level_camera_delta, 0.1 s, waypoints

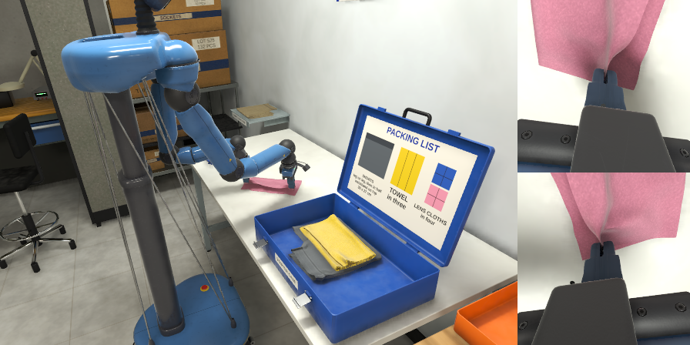R 102 808 1521, 8 97 23, 34 -25 91, 2. L -120 808 1614, 9 97 22, -34 24 -91, 2. Base. Camera 850, -3 43 90, 100 7 0

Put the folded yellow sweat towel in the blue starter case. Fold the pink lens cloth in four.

R498510492496501502499 L498510495501500499501 B500500500
